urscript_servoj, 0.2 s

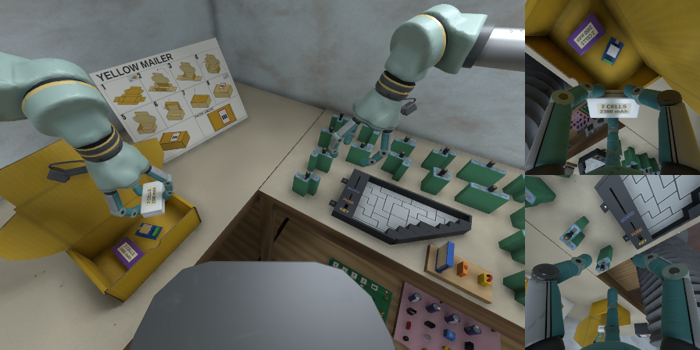R joints 116 46 -111 102 -92 90 35, 491 -207 170, 0 20 -98, -98 18 4, 67, tips 0 -42 146, 36 21 147, -36 21 146. L joints -38 134 37 133 -93 69 94, 372 248 139, 7 -2 -100, 70 71 4, 44, tips 0 27 145, 21 -9 144, -35 -19 147. Torso joints 283. Base. Head 0 48. Camera 105 0 516, 66 0 -75, 0 -100 0
servoj([2.0255, 0.7953, -1.9327, 1.7823, -1.6095, 1.5672, 0.6193]) # right
rq_move(134) # right
set_thumb([0.000, -0.042, 0.146]) # right
set_index([0.036, 0.021, 0.147]) # right
set_middle([-0.036, 0.021, 0.146]) # right
servoj([-0.6664, 2.3401, 0.6467, 2.3247, -1.6250, 1.1995, 1.6418]) # left
rq_move(177) # left
set_thumb([0.000, 0.027, 0.145]) # left
set_index([0.021, -0.009, 0.144]) # left
set_middle([-0.035, -0.019, 0.147]) # left
set_torso([0.283])
set_base([0.000, 0.000, 0.0000])
set_head([0.0010, 0.8387])

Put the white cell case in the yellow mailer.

servoj([2.0271, 0.7981, -1.9319, 1.7869, -1.6095, 1.5671, 0.6214]) # right
set_thumb([0.000, -0.042, 0.147]) # right
set_index([0.037, 0.021, 0.147]) # right
servoj([-0.7461, 2.3572, 0.6439, 2.3110, -1.6624, 1.1514, 1.6566]) # left
rq_move(204) # left
set_thumb([0.000, 0.022, 0.143]) # left
set_index([0.011, -0.010, 0.141]) # left
set_middle([-0.018, -0.008, 0.142]) # left
set_base([0.000, 0.000, 0.0004])
set_head([-0.0014, 0.8379])
